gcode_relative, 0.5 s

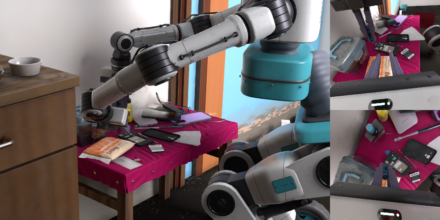R 559 -38 76, 3 2 -100, -100 1 -3, 13. L 509 76 80, -1 -82 -57, -100 1 0, 30. Base. Camera -95 1618 706, 27 -91 -32, -96 -29 2

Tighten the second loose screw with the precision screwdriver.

T1 G91 G1 X0.0 Y0.5 Z-0.1 A0.5 B1.9 C-64.2 S0.0
